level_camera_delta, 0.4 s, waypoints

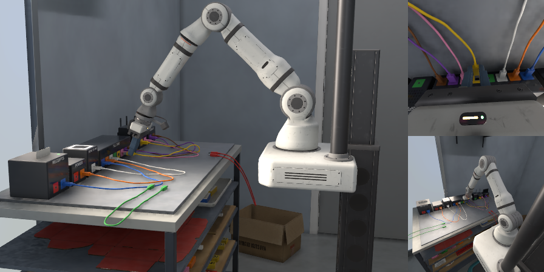R -268 384 1877, -35 93 8, -22 0 -98, 14. Base. Camera 434, 0 17 99, 100 0 0

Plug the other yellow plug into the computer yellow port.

R497507502500500500486 B500500500
